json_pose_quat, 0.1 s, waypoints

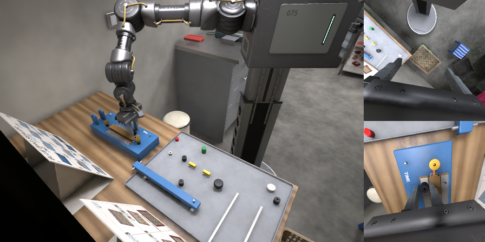R 231 -661 88, 0 0 -100, 88 -48 0, 26. L 296 112 466, 0 0 -100, 0 100 0, 110. Camera 922 -393 714, -77 -5 -64, -5 100 -2
{"right": {"position": [0.231, -0.661, 0.088], "rotation": [0.000, 0.860, 0.511, 0.001], "gripper": 0.026}, "left": {"position": [0.296, 0.112, 0.466], "rotation": [0.000, 0.000, -1.000, 0.000], "gripper": 0.110}}

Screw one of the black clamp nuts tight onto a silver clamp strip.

{"right": {"rotation": [0.000, 0.864, 0.503, 0.001], "gripper": 0.012}, "left": {"position": [0.296, 0.113, 0.466], "rotation": [0.000, 0.007, -1.000, 0.000]}}
